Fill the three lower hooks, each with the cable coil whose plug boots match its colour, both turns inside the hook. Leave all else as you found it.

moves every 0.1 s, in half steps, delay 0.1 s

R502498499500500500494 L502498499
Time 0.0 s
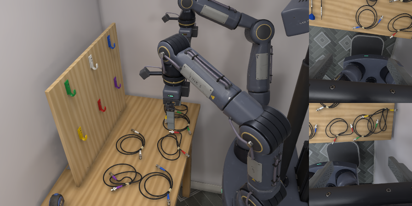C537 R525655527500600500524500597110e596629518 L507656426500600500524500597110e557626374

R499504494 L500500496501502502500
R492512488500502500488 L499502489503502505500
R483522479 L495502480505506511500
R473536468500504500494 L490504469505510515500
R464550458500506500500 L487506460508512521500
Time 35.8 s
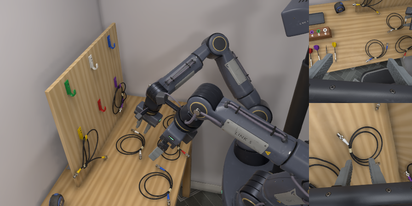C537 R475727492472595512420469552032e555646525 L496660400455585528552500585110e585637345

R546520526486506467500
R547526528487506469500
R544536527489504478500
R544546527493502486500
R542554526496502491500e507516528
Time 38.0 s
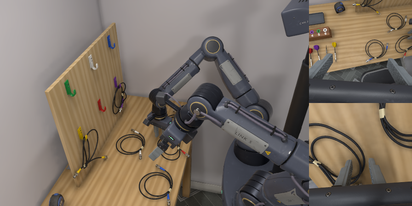C537 R493755504500600500419500558032e552656536 L496660400455585528552500585110e585637345

R503524501
R502514499
R502506499
hold
R502504499500500500468
hold
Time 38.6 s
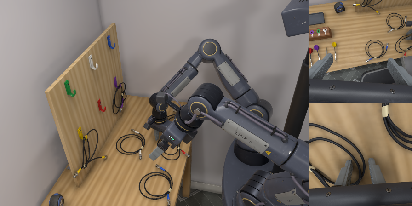C537 R494758504500600500419500558032e551657536 L496660400455585528552500585110e585637345

hold
hold
hold
hold
hold
hold
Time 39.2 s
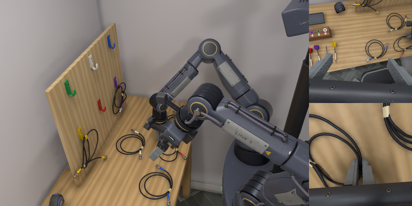C537 R494758504500600500419500558007e551657536 L496660400455585528552500585110e585637345

hold
hold
hold
R499496503500498500500
R499486503
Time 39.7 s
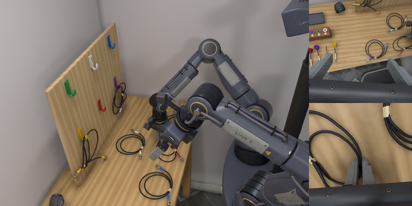C537 R494758504500600500419500558007e551657536 L496660400455585528552500585110e585637345

R499464503502498504500
R498444501504498509500
R497428499508494516500
R496420500509492522500e553454490
R494412501511492528500e560452486
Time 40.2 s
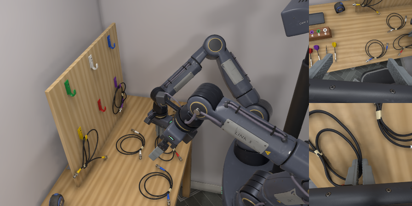C537 R493746504491600504417490555007e560648533 L496660400455585528552500585110e585637345

R492408502515492531500
R492406497516490532500
R490408498516490532500
R484412499516490532500
R474416497517492534500
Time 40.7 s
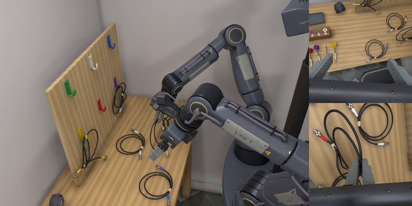C537 R490722504463592515420461545007e577636527 L496660400455585528552500585110e585637345

R459426493515492535500
R443436492514490533500
R425446492516490532500
R411452490517490534500
R408456489514490533500e451516500
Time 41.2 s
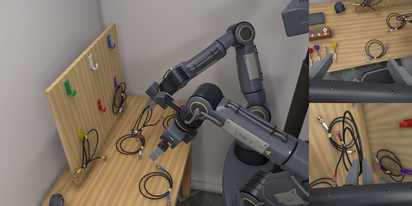C537 R474704503437574523433433531007e575635524 L496660400455585528552500585110e585637345

R408458489514490533500e448518499
R412468489514492533500e445520496
R419482489513492531500
R429496490512494525500
R443506492510494520500
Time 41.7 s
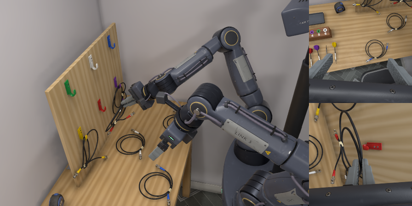C537 R451697500418551525452414516006e561640523 L496660400455585528552500585110e585637345

R462510494507496514500
R479510497503498510500
R492504497
hold
R503498501
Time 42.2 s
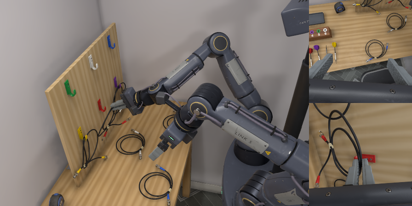C537 R443699499413542525459409512006e555644522 L496660400455585528552500585110e585637345

hold
hold
hold
R503498501
hold
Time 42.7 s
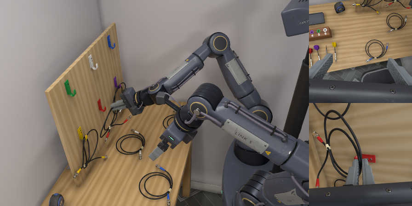C537 R443699499413542525459409512006e555644522 L496660400455585528552500585110e585637345

hold
R503498501
hold
hold
hold
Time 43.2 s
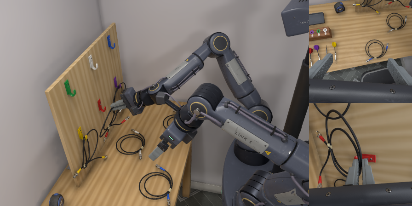C537 R443699499413542525459409512006e556644522 L496660400455585528552500585110e585637345

hold
hold
hold
hold
hold
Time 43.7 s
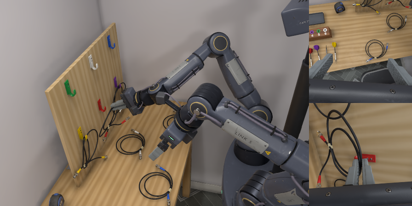C537 R443699499413542525459409512006e556644522 L496660400455585528552500585110e585637345

hold
hold
hold
hold
hold
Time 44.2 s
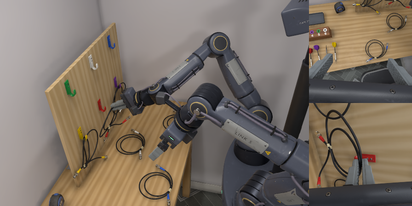C537 R443699499413542525459409512006e556644522 L496660400455585528552500585110e585637345

hold
hold
hold
R493498504500500500500
R483498506500500496500
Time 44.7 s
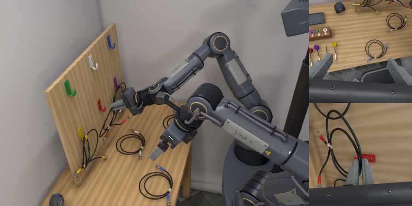C537 R443699499413543525459410512006e555644522 L496660400455585528552500585110e585637345

R469500510498500492500
R458500514497500490500
R452502517497500488500
R456504515497500488500
R469514510498500492500
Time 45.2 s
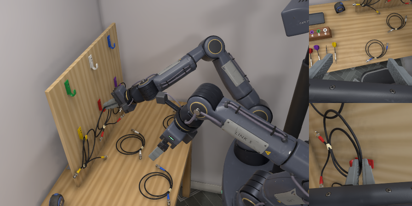C537 R433700503417551524451414514007e548649521 L496660400455585528552500585110e585637345

R483522506500500496500
R495528504
R501528502499500498500
R504524500
R504514500
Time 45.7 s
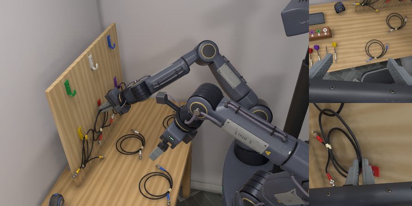C537 R429707504419554524448416515007e544652521 L496660400455585528552500585110e585637345

R504506500
hold
hold
hold
hold
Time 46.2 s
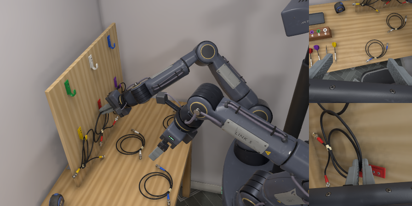C537 R429708504419554524448416515007e544652521 L496660400455585528552500585110e585637345

hold
hold
hold
hold
R502498499500500500516
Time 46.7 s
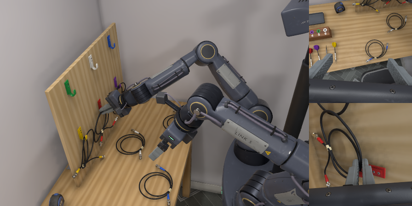C537 R429708504419554524448416515007e544652521 L496660400455585528552500585110e585637345

hold
hold
hold
hold
hold
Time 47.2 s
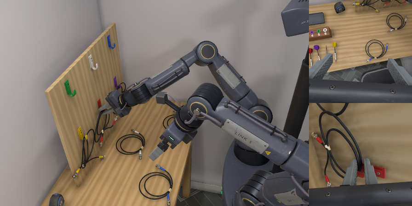C537 R429708504419554524448416515023e544652521 L496660400455585528552500585110e585637345

hold
hold
R506498499
R513498498
R524496495
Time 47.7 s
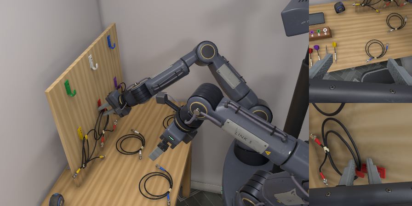C537 R430708503419554524448416515023e545651521 L496660400455585528552500585110e585637345

R536494491e522486509
R553494485
R567492483
R581490478
R587490477
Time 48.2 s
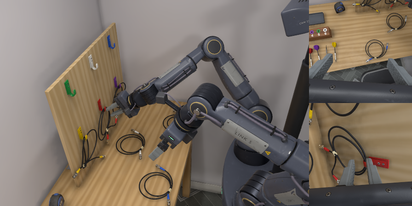C537 R443707500419554524448416515023e554644522 L496660400455585528552500585110e585637345

R579492479
R563494483
R545496487
R530496492
R516498497
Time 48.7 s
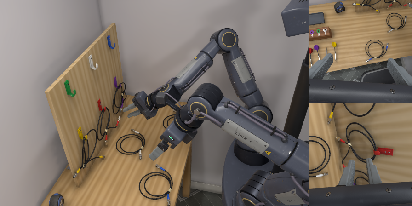C537 R459705495419554524448416515023e564638521 L496660400455585528552500585110e585637345

hold
hold
hold
hold
hold
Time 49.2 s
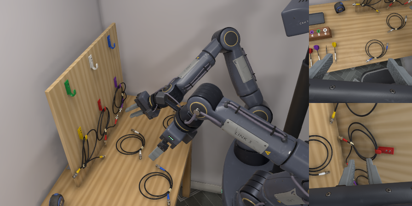C537 R460705495419554524448416515023e564638521 L496660400455585528552500585110e585637345

hold
hold
hold
hold
hold
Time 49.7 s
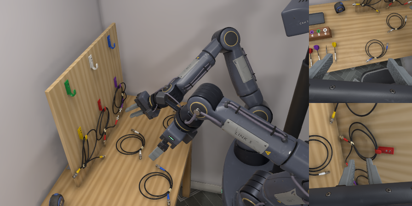C537 R460705495419554524448416515023e564638521 L496660400455585528552500585110e585637345

hold
hold
hold
hold
hold
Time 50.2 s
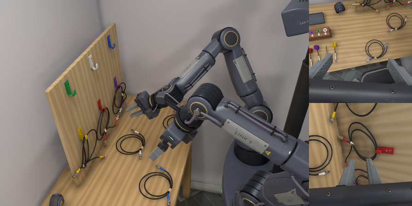C537 R460705495419554524448416515023e564638521 L496660400455585528552500585110e585637345

hold
hold
hold
hold
hold
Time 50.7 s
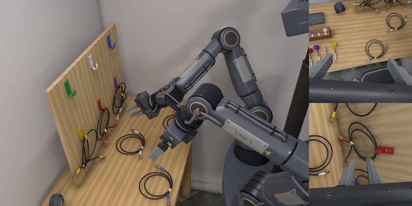C537 R460705495419554524448416515023e564638521 L496660400455585528552500585110e585637345

hold
hold
hold
hold
hold
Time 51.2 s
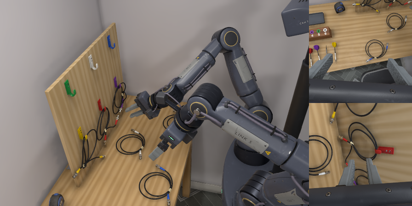C537 R460705495419554524448416515023e564638521 L496660400455585528552500585110e585637345

done
